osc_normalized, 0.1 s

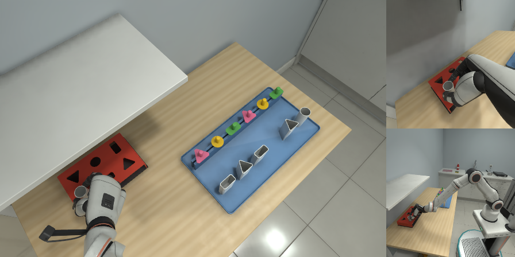R 850 -69 91, 67 21 -71, 28 -96 -2, 18, tips 21 37 177, 21 91 178, 9 62 97, -14 58 87, -31 57 79. Base. Camera 464 -120 839, 26 -37 -89, -84 -55 -2

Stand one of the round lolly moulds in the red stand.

[0.000, 0.000, 0.000, 0.000, 0.000, 0.000, 0.67, 0.000, 0.000, 0.000, 0.001, 0.009, 0.000, 0.000, 0.000, 0.000, 0.000, 0.000, 0.000, 0.000, 0.000, 0.000, 0.000, 0.000, 0.000]
